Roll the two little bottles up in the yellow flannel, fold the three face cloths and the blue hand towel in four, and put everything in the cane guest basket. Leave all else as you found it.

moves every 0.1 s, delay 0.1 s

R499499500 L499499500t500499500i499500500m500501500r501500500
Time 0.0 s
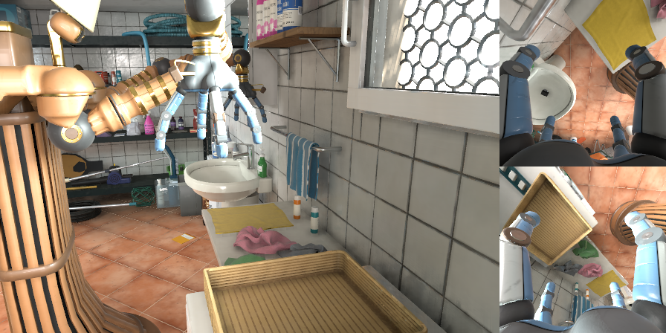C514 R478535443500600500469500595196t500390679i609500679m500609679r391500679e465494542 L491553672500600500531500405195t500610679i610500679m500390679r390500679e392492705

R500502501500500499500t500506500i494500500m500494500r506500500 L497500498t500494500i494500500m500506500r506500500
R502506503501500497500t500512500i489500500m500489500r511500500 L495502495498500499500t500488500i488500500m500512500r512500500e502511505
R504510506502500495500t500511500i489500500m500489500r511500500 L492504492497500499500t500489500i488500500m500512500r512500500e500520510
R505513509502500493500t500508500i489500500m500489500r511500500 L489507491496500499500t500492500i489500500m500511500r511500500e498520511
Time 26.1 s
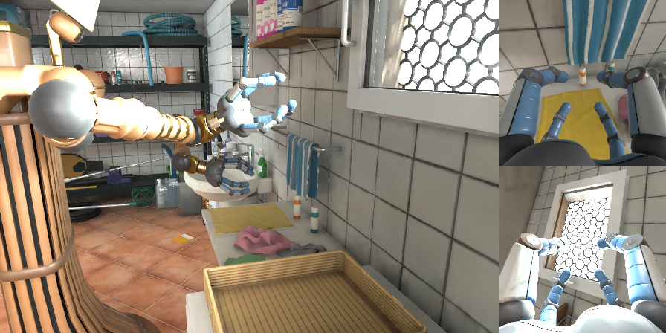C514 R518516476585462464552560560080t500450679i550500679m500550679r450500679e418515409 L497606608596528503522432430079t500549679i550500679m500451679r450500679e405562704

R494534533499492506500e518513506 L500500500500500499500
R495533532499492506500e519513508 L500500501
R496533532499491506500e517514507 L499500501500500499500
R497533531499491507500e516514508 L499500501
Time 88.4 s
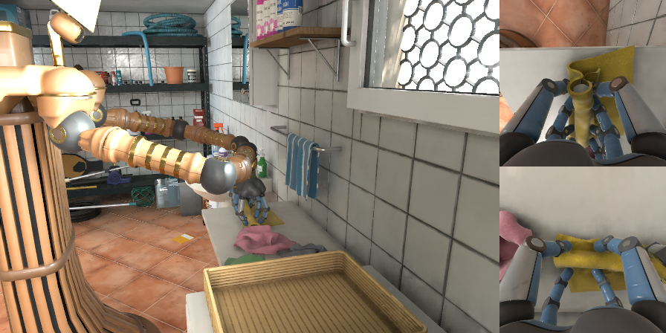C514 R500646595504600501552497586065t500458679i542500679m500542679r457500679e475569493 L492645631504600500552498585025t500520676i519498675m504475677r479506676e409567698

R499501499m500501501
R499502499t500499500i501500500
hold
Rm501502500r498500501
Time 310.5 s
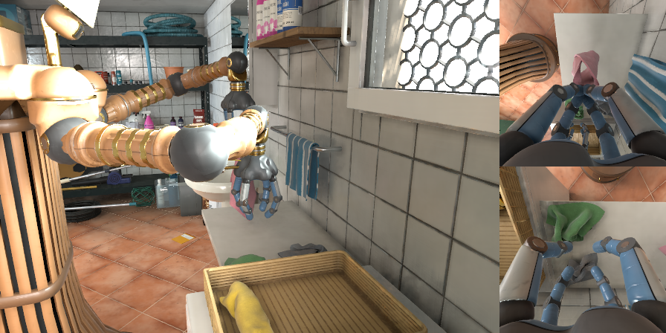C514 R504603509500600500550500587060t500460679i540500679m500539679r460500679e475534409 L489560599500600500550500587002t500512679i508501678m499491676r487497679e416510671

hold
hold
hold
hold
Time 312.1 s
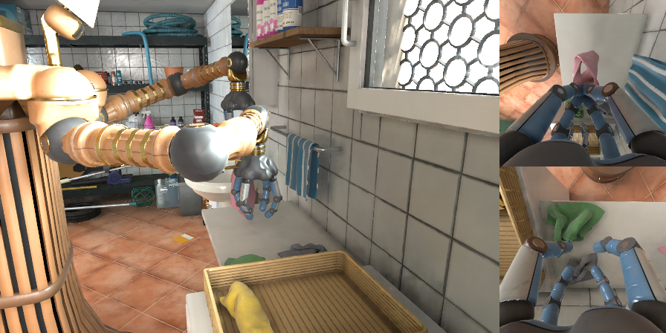C514 R504603509500600500550500587060t500460679i540500679m500539679r460500679e475534409 L489560599500600500550500587002t500512679i508501678m499491676r487497679e416510671

hold
hold
hold
hold
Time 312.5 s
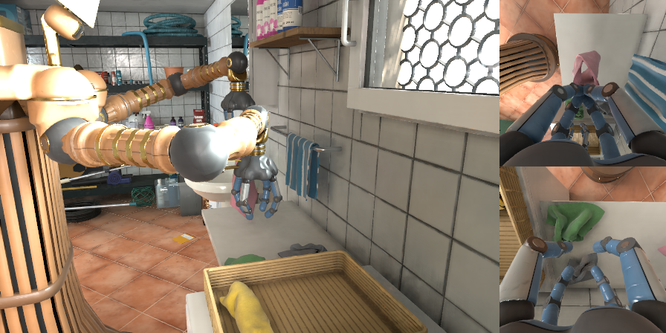C514 R504603509500600500550500587060t500460679i540500679m500539679r460500679e475534409 L489560599500600500550500587002t500512679i508501678m499491676r487497679e416510671

hold
hold
hold
hold
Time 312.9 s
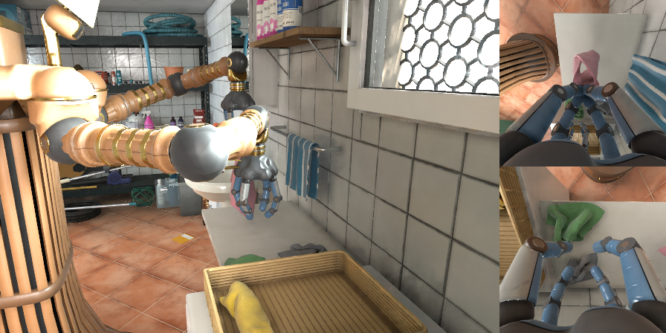C514 R504603509500600500550500587060t500460679i540500679m500539679r460500679e475534409 L489560599500600500550500587002t500512679i508501678m499491676r487497679e416510671

hold
hold
hold
hold
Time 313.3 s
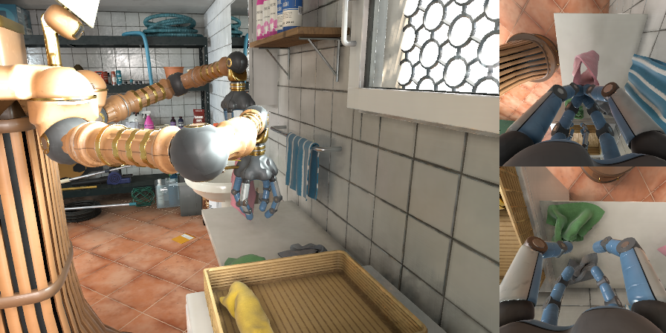C514 R504603509500600500550500587060t500460679i540500679m500539679r460500679e475534409 L489560599500600500550500587002t500512679i508501678m499491676r487497679e416510671

hold
hold
hold
hold
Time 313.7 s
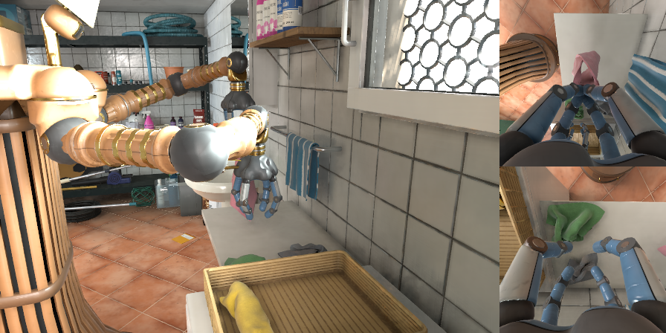C514 R504603509500600500550500587060t500460679i540500679m500539679r460500679e475534409 L489560599500600500550500587002t500512679i508501678m499491676r487497679e416510671

hold
hold
hold
hold
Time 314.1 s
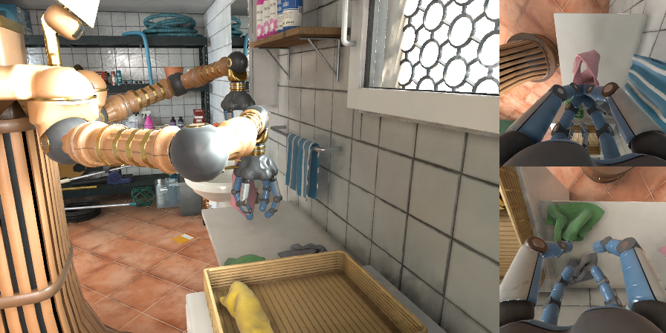C514 R504603509500600500550500587060t500460679i540500679m500539679r460500679e475534409 L489560599500600500550500587002t500512679i508501678m499491676r487497679e416510671

hold
hold
hold
hold
R498498502501499500500 L499499501498498502500
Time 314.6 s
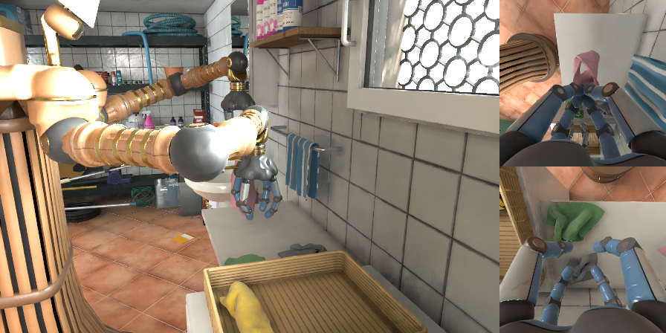C514 R504603509500600500550500587060t500460679i540500679m500539679r460500679e475534409 L489560599500600500550500587002t500512679i508501678m499491676r487497679e416510671

R498498503502497499500 L499499502496496504500
R497498504503496497500 L499499504495493506500
R496497505503495496500 L499499505494492508500e502497498
R496497506504494496500 L499499505493491510500e500491497
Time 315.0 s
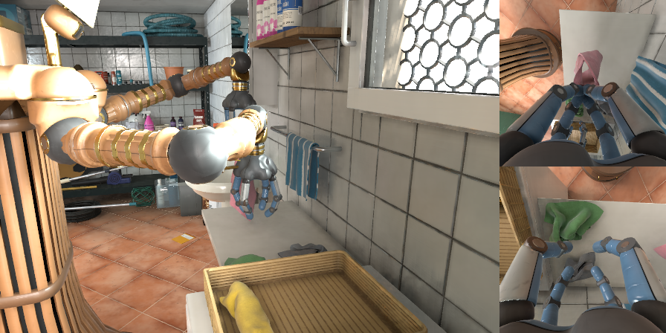C514 R504602510502600503547497588060t500460679i540500679m500539679r460500679e475535408 L489560599495600495544507589002t500512679i508501678m499491676r487497678e416512671

R496497507505493496500 L499498505492489511500e502499498
R496497507505493496500 L499498506491489511500e503508500
R496496507505493496500 L500499506491489511500
R496496508504493496500 L499500506491489511500
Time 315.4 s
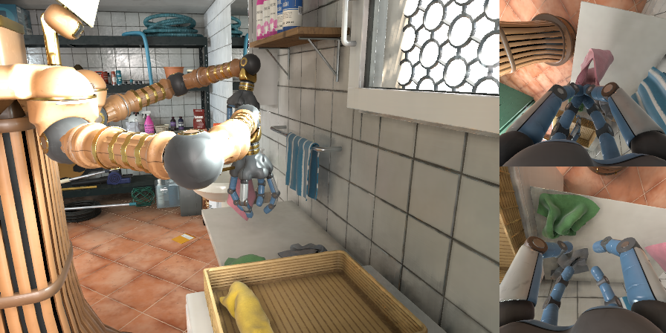C514 R503601514508599511536487593060t500460679i540500679m500539679r460500679e473537405 L488559601479596479525526593002t500512679i508501678m500491676r487496678e416512671

R496496508504493496500 L499499506491489511500
R495497507505492496500 L499499506491489511500r526504483
R496497507505493496500 L499500505491489511500
R496497507505493496500 L498500505492489511500e503514501
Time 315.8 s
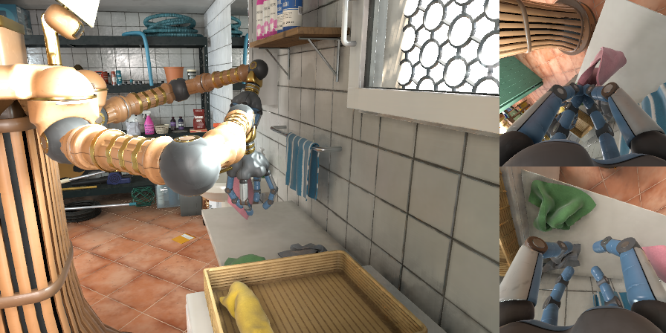C514 R502600517512598517525480595060t500460679i540500679m500539679r460500679e471540403 L488559603469588464506539592002t500512679i508501678m500491676r487496678e417517672

R496497507505493495500 L498500506492489511500e501513502
R496497507505493495500 L499500506491489511500e502516502
R496498508505493496500 L499500506491490511500e501517502
R496498508505493496500 L498500505491490511500e499517503
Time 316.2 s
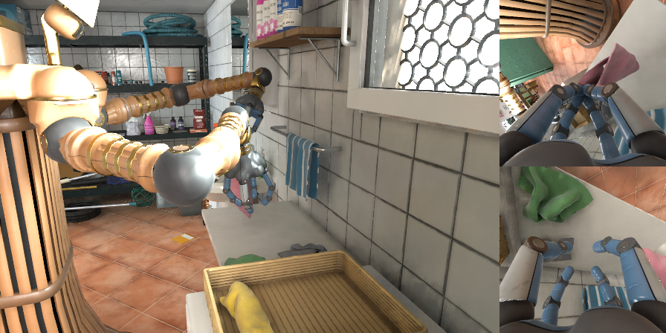C514 R500599521517595527512471595060t500460679i540500679m500539679r460500679e469544400 L488559605462575446481551584002t500512678i508501678m500491676r487496679e416525674

R496498507505493496500 L498500505491489511500
R496497507505493496500 L498500506491489512500e497525504
R496498507505493496500e496508497 L498500506491489511500e497526505
R496498508505493496500 L498501505491489511500e495524505
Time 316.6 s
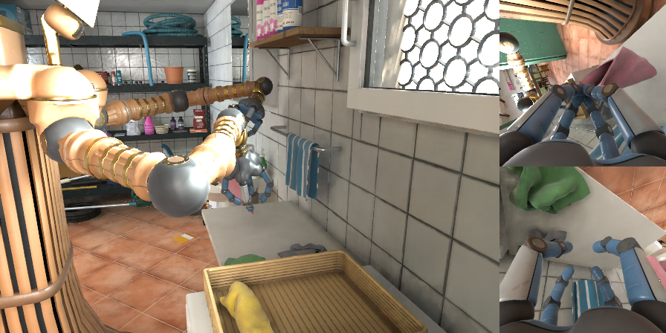C514 R499598524519591536499464593060t500460679i540500679m500539679r460500679e466548398 L488558607461560430458556572002t500512678i508501678m500491676r487496678e413534677

R496498508505493495500 L498501505491489511500e493520506
R496498508504493495500 L498501505491489511500e492518506
R496498507504493496500 L497500505491489511500e492521506
R496498507505493496500 L497501505491489511500e489527506
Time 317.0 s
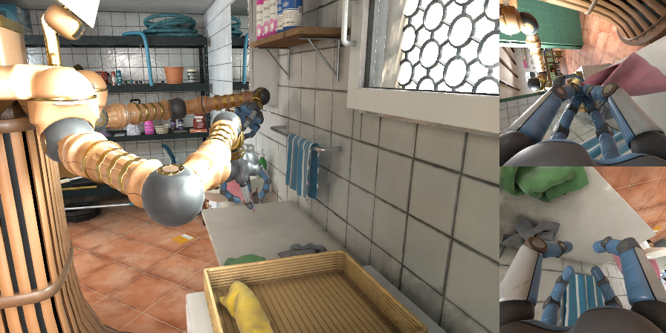C514 R498597528521588544487458590060t500460679i540500679m500539679r460500679e464552396 L487558608465543417438556555002t500512678i508501678m500491676r487496678e408542681

R496498508505493496500 L497501505491489511500e490536504
R496498508505493496500 L498501505491489511500e487539503
R496499508505493496500 L497501504491489511500e486539502
R496499508505493496500 L497500504491489511500e486540500
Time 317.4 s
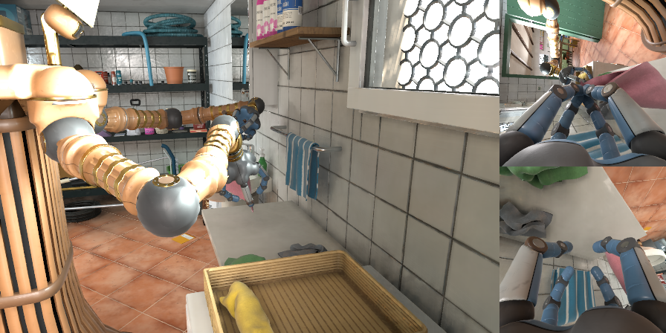C514 R497597532521583552474453585060t500460679i540500679m500539679r460500679e462557395 L487558610474526407421550536001t500512678i508501678m500491676r487496678e401558683

R496498508505493495500 L497500504491489511500e484539499
R496498508505493495500 L497501505491489511500e483538498
R496499508505493496500 L497501504490489511500e482539496
R496499508505492496500 L497501504490489511500e481540494
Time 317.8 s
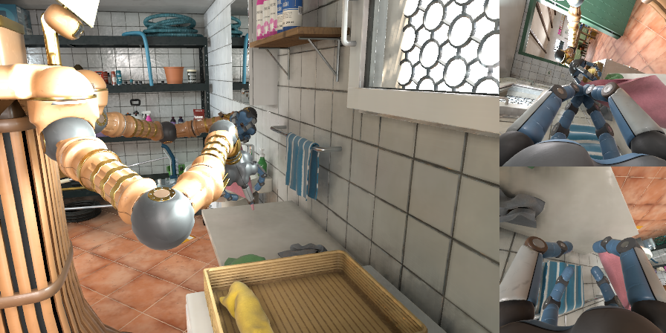C514 R496596536520578559464450579060t500460679i540500679m500539679r460500679e460561394 L487558612485512402410540519001t500512678i508501678m500491676r488496678e395570684

R497499508505493496500 L497500504491489511500e481540492
R497499507505493496500 L497500504491489511500e481539490
R496498508505493496500 L497500504491489511500e480538488
R496499508505493496500 L497500503491489511500e480537486
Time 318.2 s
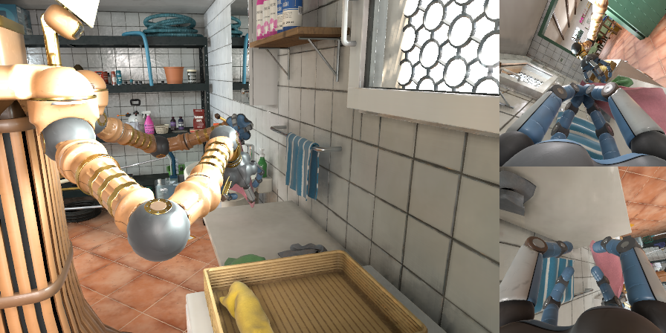C514 R494595540517572568451447569060t500460679i540500679m500539679r460500679e458568394 L487558614503496400403523496001t500512678i508501678m500491676r488497678e383592679

R497499508504493496500 L497501503491489511500e480536484
R497499507504494496500 L497501503492490509500e483532484
R496499506504495497500 L497500503493492507500
R497499504503496498500 L498499502495494506500
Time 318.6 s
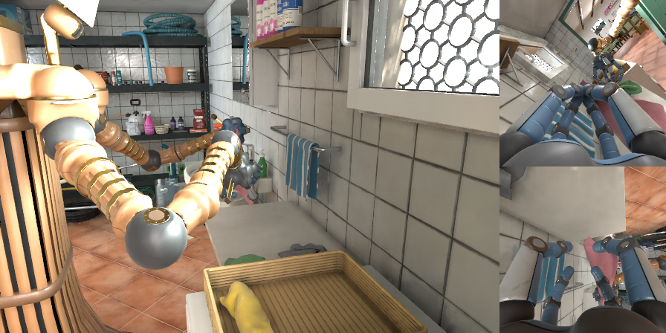C514 R493595544515567573442446561060t500460679i540500679m500539679r460500679e457571394 L487558615519486403402508480001t500512678i508501678m500491676r488497678e375603674

R498499503502497498500 L498499500497496504500
R499500502501499499500
hold
L499499500
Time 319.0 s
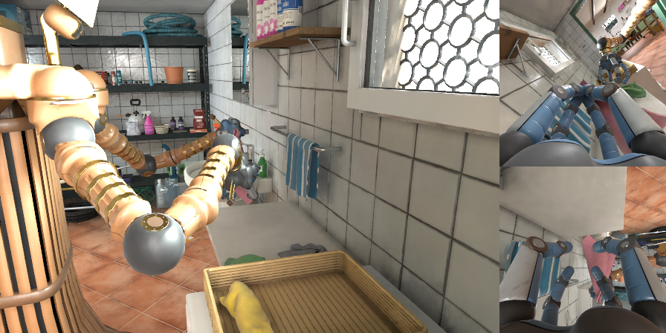C514 R493595545513564575438446557060t500460679i540500679m500539679r460500679e456573394 L487558616526483405404500474001t500512678i508501678m500491676r488497678e371607673

hold
hold
hold
hold
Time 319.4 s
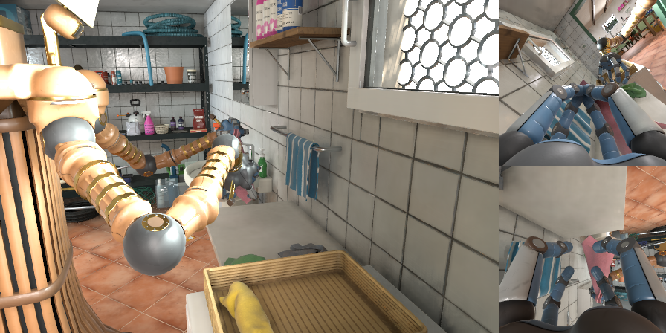C514 R493595545513564575438446557060t500460679i540500679m500539679r460500679e456573394 L487558616526483405403500474001t500512678i508501678m500491676r488497678e371607673

hold
hold
hold
hold
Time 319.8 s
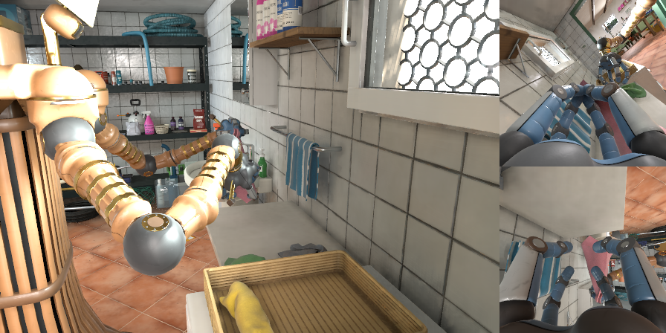C514 R493595545513564575438446557060t500460679i540500679m500539679r460500679e456573394 L487558616526483405403500474001t500512678i508501678m500491676r488497678e371607673

hold
hold
hold
hold
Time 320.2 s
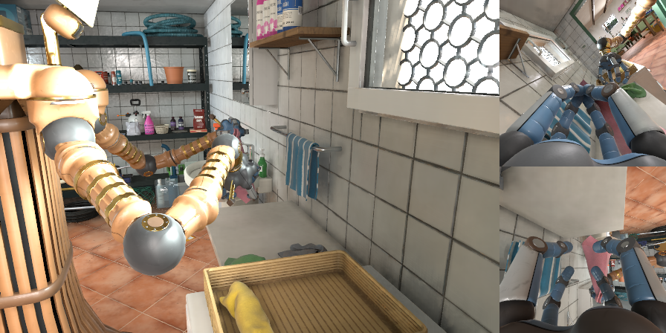C514 R493595545513564575438446557060t500460679i540500679m500539679r460500679e456573394 L487558616526483405403500474001t500512678i508501678m500491676r488497678e371607673

hold
hold
hold
hold
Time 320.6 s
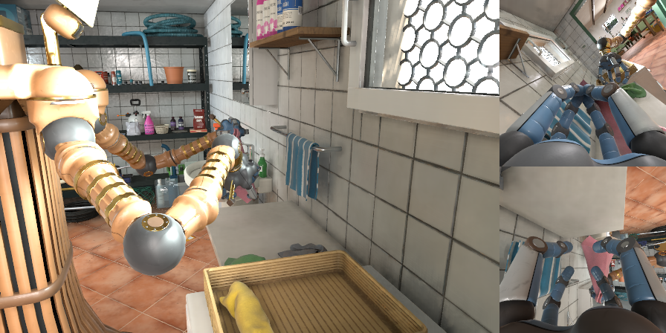C514 R493595545513564575438446557060t500460679i540500679m500539679r460500679e456573394 L487558616526483405403500474001t500512678i508501678m500491676r488497678e371607673

hold
hold
hold
hold
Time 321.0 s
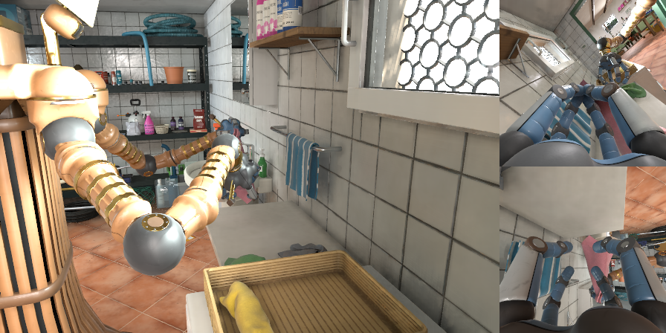C514 R493595545513564575438446557060t500460679i540500679m500539679r460500679e456573394 L487558616526483405403500474001t500512678i508501678m500491676r488497678e371607673

hold
hold
hold
hold
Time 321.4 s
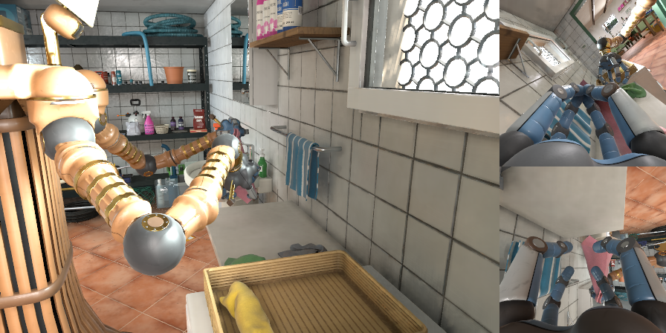C514 R493595545513564575438446557060t500460679i540500679m500539679r460500679e456573394 L487558616526483405403500474001t500512678i508501678m500491676r488497678e371607673

hold
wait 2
R495500506500501500500t500497500i503500500m500503500r497500500
R492501513500502500500t500495500i505500500m500506500r495500500
R488503520500504500500
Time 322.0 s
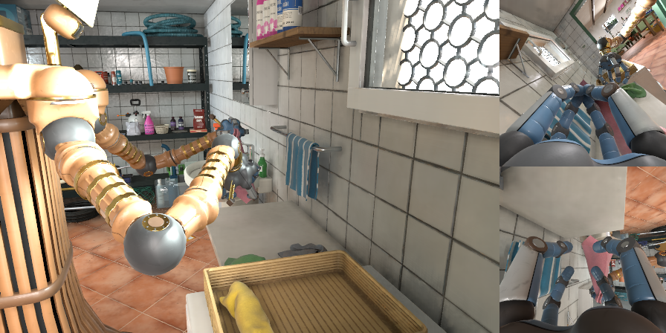C514 R492595547514564575439446557063t500459679i541500679m500540679r459500679e458574396 L487558616526483405403500474001t500512678i508501678m500491676r488497678e371607673

R485504525500505500500
R483504530500506499500
R481504532500506499500
R481504532501506500500
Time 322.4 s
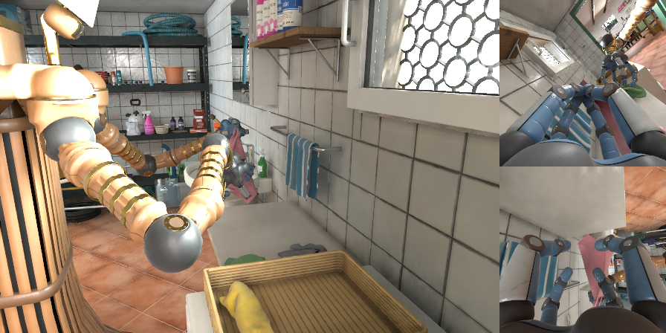C514 R486597559520564574443446562070t500455679i544500679m500545679r455500679e466579409 L487558616526483405403500474001t500512678i508501678m500491676r488497678e371607673

R482503530501506500500
R482502529500507499500
R482501528500507499500
R483500526500509499500
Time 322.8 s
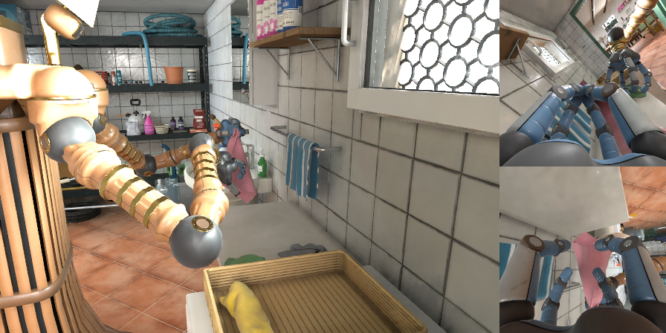C514 R479599571526564572449446566070t500455679i545500679m500545679r455500679e472585421 L487558616526483405403500474001t500512678i508501678m500491676r488497678e371607673

R484499525501512499500
R484499524501513499500e513511555
R484500524500514499500e513508558
R484499523500515499500e510507562
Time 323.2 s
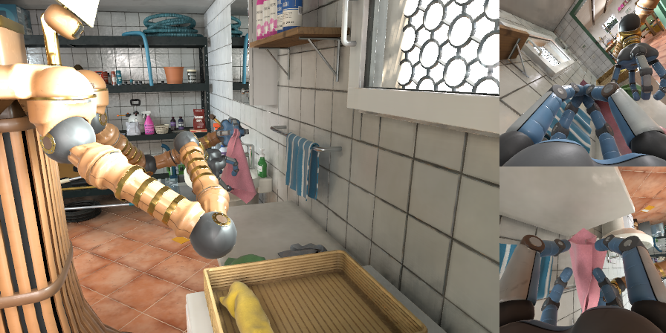C514 R472599584539563567461446575070t500455679i545500679m500545679r455500679e479592450 L486558616526483405403500474001t500512678i508501678m500491676r488497678e371607673

R484499522501516499500e506507563
R485498521501516499500e503505563
R486498521500515499500e500502563
R486497520500515499500e497500561
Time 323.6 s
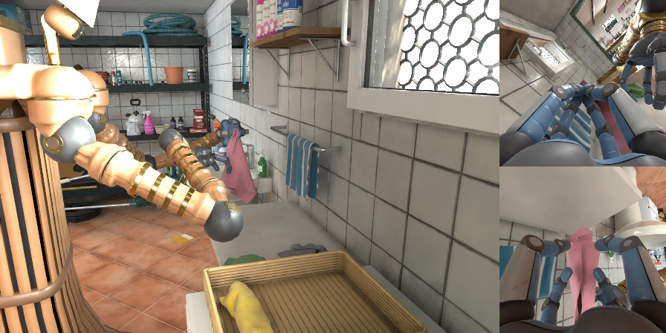C514 R466598594554563556479445581070t500455679i545500679m500545679r455500679e481594477 L486558616526483405403500474001t500512678i508501678m500491676r488497678e371607673

R487497518501515499500e493499557
R488497514501513499500e494496547
R490497511500511499500e505474538
R493497508500508499500e515454528
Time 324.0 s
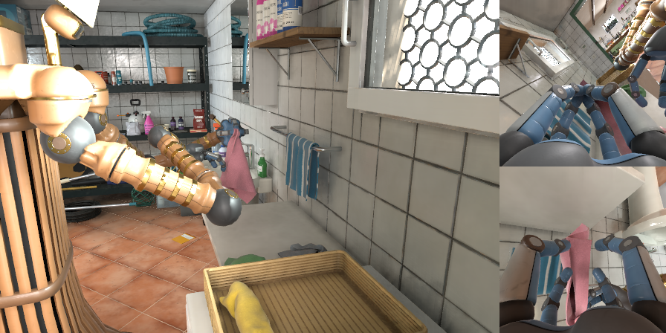C514 R462598600564562546495444583070t500455679i545500679m500545679r455500679e479593495 L486558616526483405403500474001t500512678i508501678m500491676r488497678e371607673

R496497505500505500500e517448519
R498498501500503500500e511467510
Re504488502
hold
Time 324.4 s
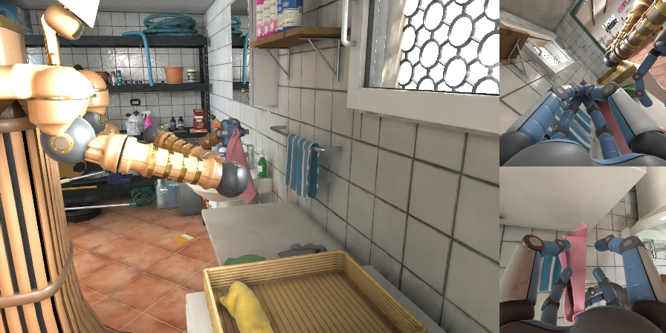C514 R460597603569561540502444583070t500455679i545500679m500545679r455500679e485575504 L486558616526483405403500474001t500512678i508501678m500491676r488497678e371607673

R499499499
hold
hold
hold
R500500497
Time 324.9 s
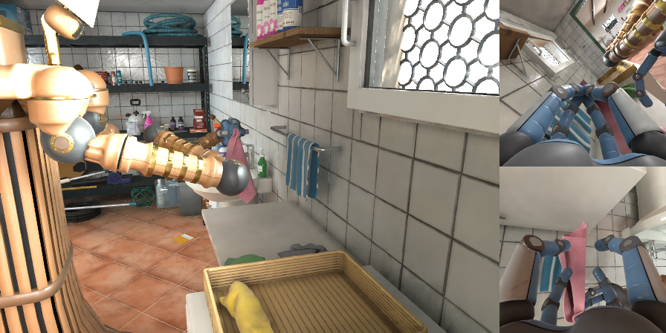C514 R460597603568561540502444583070t500455679i545500679m500545679r455500679e485574504 L486558616526483405403500474001t500512678i508501678m500491676r488497678e371607673

hold
hold
hold
hold
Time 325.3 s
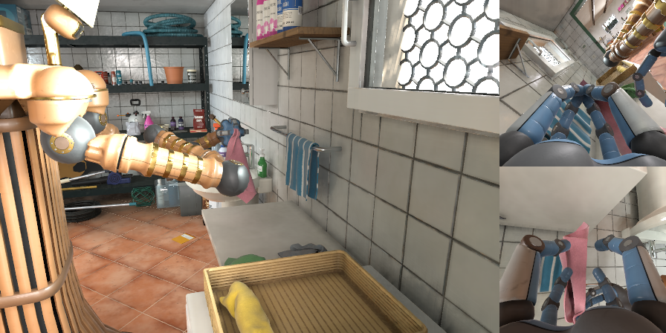C514 R460597603568561540502444583070t500455679i545500679m500545679r455500679e485575504 L486558616526483405403500474001t500512678i508501678m500491676r488497678e371607673

R500499498e502495498 L499499498500497500500
R500499496e505489497 L498499498500494500500
R501499494e506487495 L497499498500492500500
R502499493e506488493 L496499498500489500500
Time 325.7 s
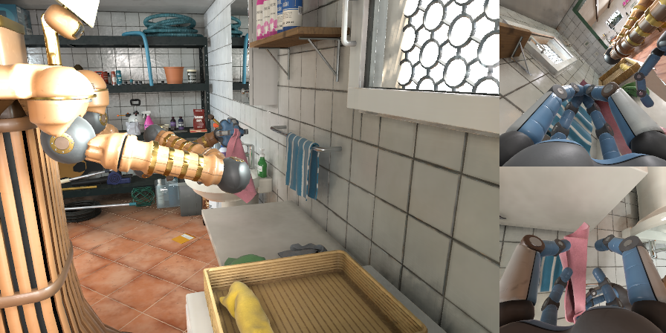C514 R461597602569561540502444583070t500455679i545500679m500545679r455500679e486571503 L486558616533483407406500467001t500512678i508501678m500491676r488497678e367609672

R503499492e506488491 L496499498500487500500
R502500492e506488491 L496499497500486500500
R503499492e506487491 L496500497500485500500
R504500491e506487490 L496500497500485500500
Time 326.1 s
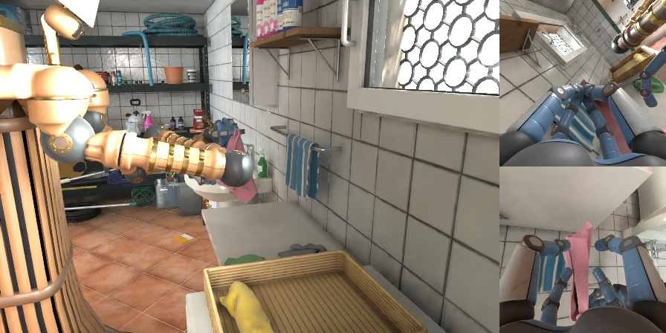C514 R462597599568561540502444583070t500455679i545500679m500545679r455500679e488567501 L486558616549483415413500450001t500512678i508501678m500491676r488497678e359614670

R505499491e506487489 L497499497500485500500
R504499492e505487491 L497499497500485500500
R504500492e505486491 L496499497500485500500
R505500492e504486491 L496499497500485500500
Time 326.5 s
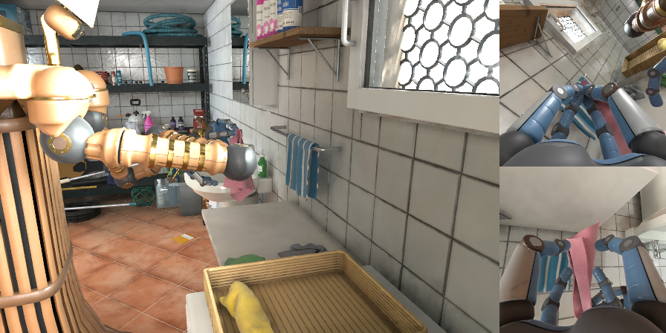C514 R465597595569561540502444583070t500455679i545500679m500545679r455500679e491559496 L485558616569482430429500429001t500512678i508501678m500491676r488497678e345620665

R506499492e504485490 L497499497500485501500
R506499492e505486488 L497499496500486501500
R506500493e504487490 L497499496501487500500e482492506
R506500494e503487491 L498500497501487500500e485492506
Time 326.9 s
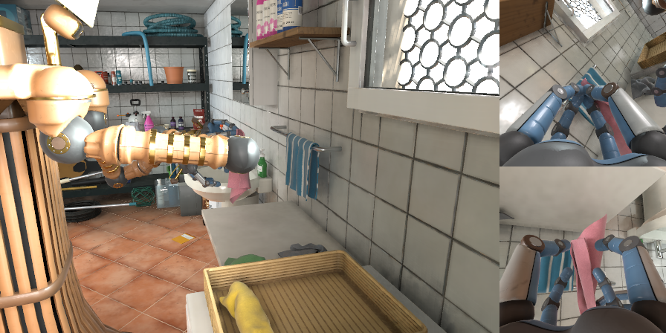C514 R467597593568561540502444583070t500455679i545500679m500545679r455500679e493553492 L485558615583483447446500416001t500512678i508501678m500491676r488497678e335618666

R506499494e503490491 L497499496500488500500e491502496
R506499494 L497498495500489500500e500521478
R506500494 L498499496500489500500e507534463
R506500494 L499499497500489500500e511536456
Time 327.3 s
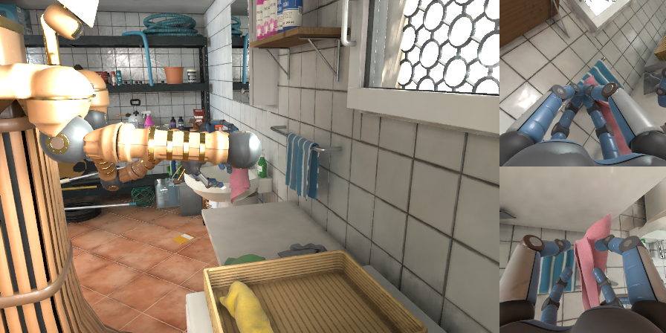C514 R470597591568561540502444583070t500455679i545500679m500545679r455500679e494550489 L484558615590482460459500409001t500512678i508501678m500491676r488497678e333621662

R506499495 L499499497500489500500
R504499496 L499499497500491500500
R503499497 L499499498500494500500e512519469
R501499498
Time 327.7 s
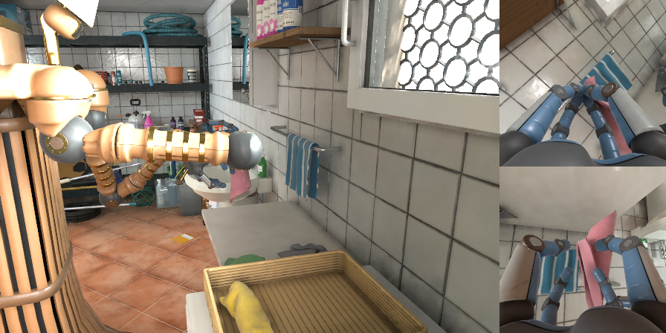C514 R473597589568561540502444583070t500455679i545500679m500545679r455500679e494550485 L484558614595482474474500404001t500512678i508501678m500491676r488497678e338637640

hold
hold
hold
hold
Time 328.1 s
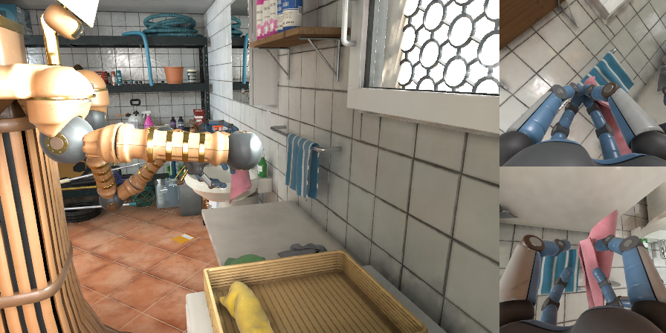C514 R473597589568561540502444583070t500455679i545500679m500545679r455500679e494550485 L484558615595482475474500403001t500512678i508501678m500491676r488497678e338638639

L499499497
L499499496
hold
hold
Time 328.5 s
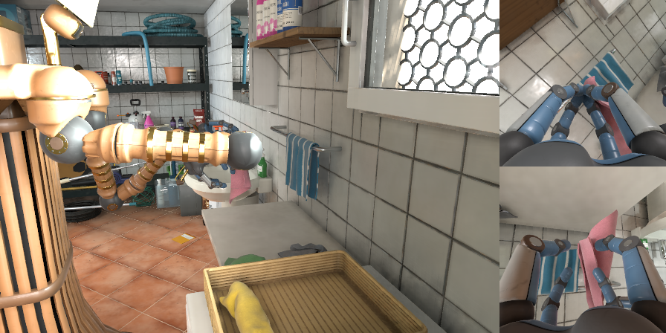C514 R473597589568561540502444583070t500455679i545500679m500545679r455500679e494550485 L484558614595482475474500403001t500512678i508501678m500491676r488497678e339638638

hold
hold
hold
R499500501498501499500t500505500i495500500m500495500r506500500
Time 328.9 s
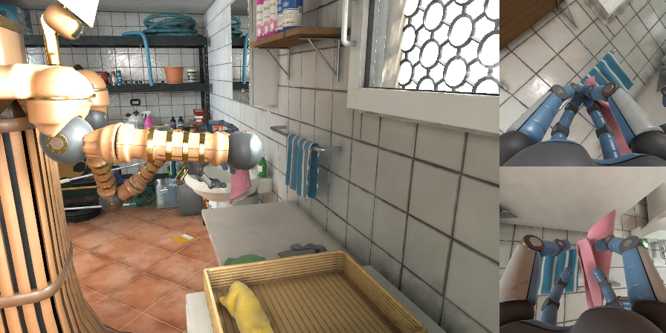C514 R473597589568561540502444583070t500455679i545500679m500545679r455500679e494550485 L484558614595482475474500403001t500512678i508501678m500491676r488497678e339638638

R498500504497503498500
R497500508495504496500t500505500i495500500m500495500r506500500e497486529
R497501510494505495500t500504500i495500500m500495500r504500500e494472539
R498502512493506494500t500507498i490500497m500490497r511500496e492469543
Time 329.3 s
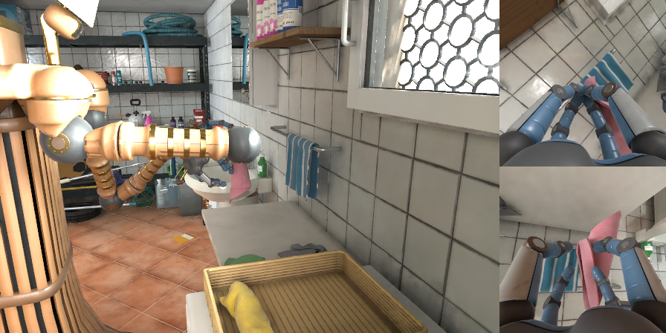C514 R473598592573560533503449586060t500461679i540500679m500540679r461500679e493547492 L485558614595482475474500403001t500512678i508501678m500491676r488497678e339638638

R499503511492507494500t500502500i498500500m500498500r501500500e488472544 L499499498
R500503510492507494500e486473542
R501503508492506494500e486476536
R503503505493506495500e487483529
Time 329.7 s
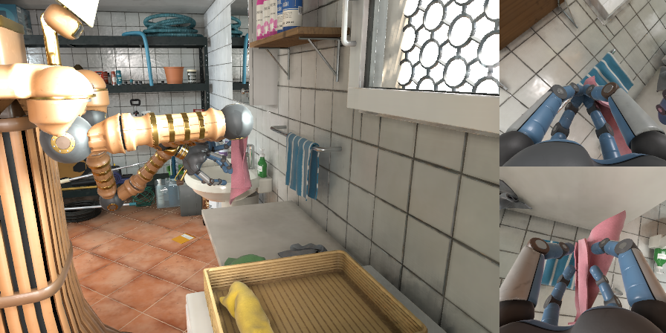C514 R473600597582555517508460591054t500464679i536500679m500537679r464500679e487531515 L484558614595482475474500403001t500512678i508501678m500491676r488497678e339638638

R505504503494505496500e490489521
R508505502e493490512
R509505502499501500500e497490504
R510506501e497487502
